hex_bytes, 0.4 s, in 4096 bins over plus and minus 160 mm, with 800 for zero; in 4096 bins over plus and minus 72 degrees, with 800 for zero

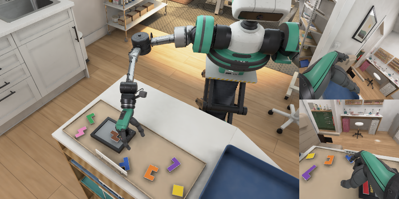R -57 770 514, 45 81 -38, -65 -1 -76, 47, tips 15 4 125, 15 89 125, 6 43 74, -10 40 66, -21 39 60. L 513 407 483, -78 27 -57, -55 14 82, 96, tips 15 12 123, 21 -106 124, 4 -106 125, -13 -107 122, -28 -104 102. Base. Camera 836, 0 71 70, 100 0 0

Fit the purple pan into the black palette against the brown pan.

B73700AD078C8008A1836800800800800800800800800800800800800800800800800800800800800800000800800800800800800800800800800800800800800800800800800
